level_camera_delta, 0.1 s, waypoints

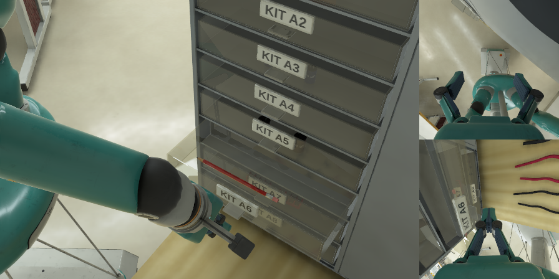R 7 646 442, 35 87 35, -53 49 -69, 0. L -57 378 752, 0 100 0, -3 0 -100, 96. Camera 857, -1 71 70, 100 1 0

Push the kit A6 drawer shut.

R501502503499500501500 L500500500
